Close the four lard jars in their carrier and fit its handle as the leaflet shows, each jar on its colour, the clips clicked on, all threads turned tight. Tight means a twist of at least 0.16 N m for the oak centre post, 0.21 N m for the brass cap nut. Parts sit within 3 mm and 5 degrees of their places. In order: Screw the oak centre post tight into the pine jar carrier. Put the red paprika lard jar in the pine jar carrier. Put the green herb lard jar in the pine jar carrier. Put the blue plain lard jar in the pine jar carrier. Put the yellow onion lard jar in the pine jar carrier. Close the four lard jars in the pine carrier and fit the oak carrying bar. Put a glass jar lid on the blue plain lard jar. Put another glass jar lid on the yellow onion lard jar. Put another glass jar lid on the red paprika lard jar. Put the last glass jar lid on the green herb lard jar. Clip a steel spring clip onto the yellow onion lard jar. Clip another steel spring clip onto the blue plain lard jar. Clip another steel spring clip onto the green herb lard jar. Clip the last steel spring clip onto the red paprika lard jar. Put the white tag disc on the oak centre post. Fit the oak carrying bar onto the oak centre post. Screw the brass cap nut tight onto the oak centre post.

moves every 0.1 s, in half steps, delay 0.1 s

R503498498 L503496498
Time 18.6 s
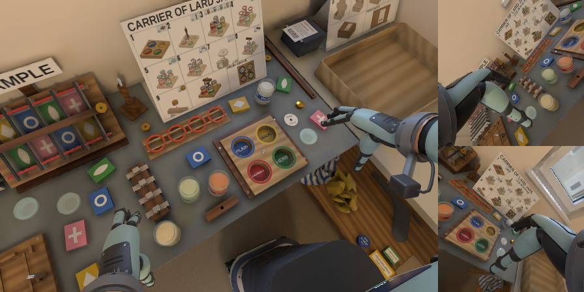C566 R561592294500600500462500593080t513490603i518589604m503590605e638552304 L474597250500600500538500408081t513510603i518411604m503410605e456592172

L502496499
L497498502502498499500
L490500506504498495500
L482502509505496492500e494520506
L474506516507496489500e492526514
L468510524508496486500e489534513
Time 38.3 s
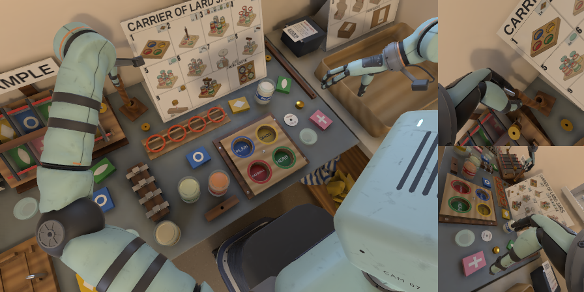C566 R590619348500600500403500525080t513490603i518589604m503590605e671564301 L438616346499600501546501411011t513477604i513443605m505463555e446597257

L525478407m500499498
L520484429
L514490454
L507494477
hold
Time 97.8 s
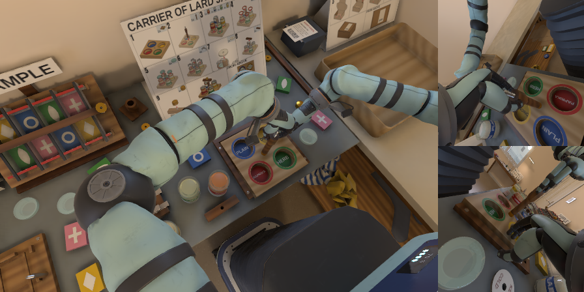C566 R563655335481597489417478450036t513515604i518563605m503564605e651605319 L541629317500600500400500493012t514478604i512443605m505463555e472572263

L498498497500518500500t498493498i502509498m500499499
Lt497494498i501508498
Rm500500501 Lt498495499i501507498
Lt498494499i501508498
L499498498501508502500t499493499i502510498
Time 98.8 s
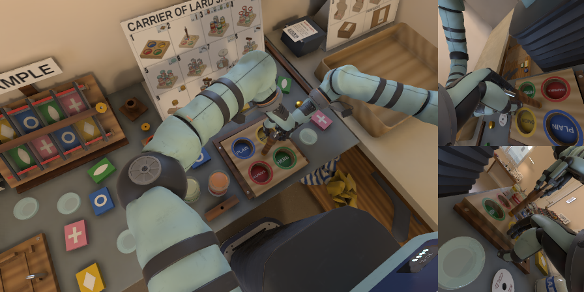C566 R563656335481598489416478450036t513515604i517563605m503564605e651605319 L542629317500600500407501537013t513478604i513443606m505462553e480575269

Lt498494499i501509498
Rm500499502 Lt499493498i501510497
hold
Lt500497499i501505499
L496498498502500499500t500500501i501500500
Lt500501500i500499500
Lt500502500i500499500
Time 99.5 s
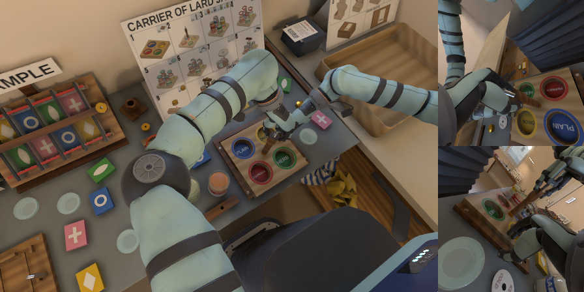C566 R563655335481597489416478450036t513515604i517563605m504564606e651605319 L541629317500600500408500540014t513479604i513442606m505462553e481575269

L499498498t500502500i500498500
Rm499499501 L499498498500500500500t500503500i500498500
Lt500504500i500496500m500501503
Li500497500m500501504
Lm500501508
Lm500500506
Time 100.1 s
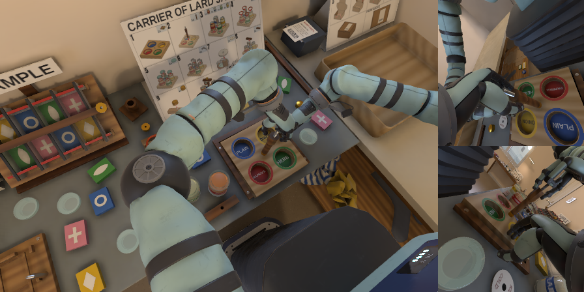C566 R563655335481597489417478450036t513515604i517563605m503564606e651605319 L541629317500600500408500540021t512483605i512437606m505463556e482575269

L498498497500498500500m500499507
L498498497500494500500m500500506
L499498498500488500500i500501500m500500505
L501498497502480499500
Rm500500501 L500498496502470499500m500500502
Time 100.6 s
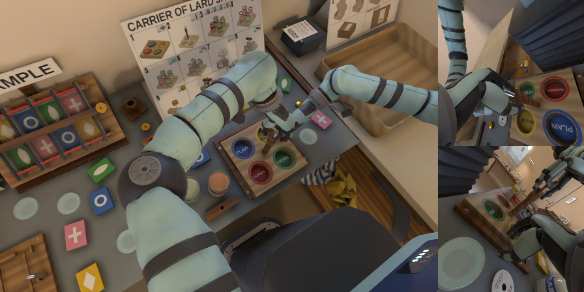C566 R563655335481597489417478450036t513515604i517563605m503564606e651605319 L541629317500600500406500533021t512484604i513437606m505463566e481575269

Rm500500501 L500496496500462500500
Rm500500501 L500496496499458498500
Rm500500501 L501496497501456497500e471488483
Rm500499500 L501496494502460499500
L501498494500466500500m500500499
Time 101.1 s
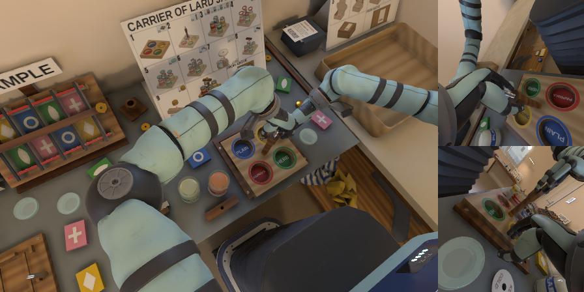C566 R563656335481597489417478450036t513515604i517563605m504564605e651605319 L542629316500600500400500496021t512484604i513437606m505464567e473573264

L500498496500478500500
Ri501500500m499499501 L500496496502490499500m501500498
Lm501500497
hold
Lm500500496
Lt500495500i500506500
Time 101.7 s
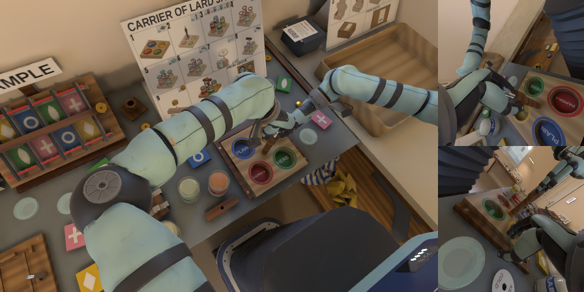C566 R563656335481597489417478450036t513515604i518564605m504564605e651605319 L542629316500600500402500482021t512484604i513438606m506463565e470571262

L499496494m500501498
L498496492t500495500i500506500m500501499
Lt500496500i500506500
Lt501493499i501509498
Lt502476492i504525490m500501497
Rm499498501 Lt505462481i508537478
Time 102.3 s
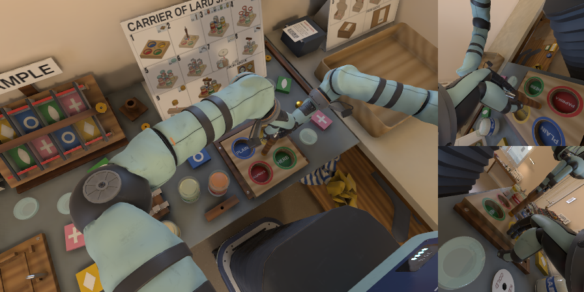C566 R563656335481597489417478450036t513515604i518564605m504564605e651605319 L542629316500600499402500482012t513478605i513444606m505463563e470571262

R499504498 Lt505462480i508537477
Ri499499501 Lt505461480i508538477m500500497
Rm499498502 Lt505463481i508537479
L499496494503504501500t504465483i507535481
L499496494502512499500t503469487i506531485m500500497
Ri500500499 L499496494502518499500t503474490i505527488
L499496494503522501500t502478492i504524491
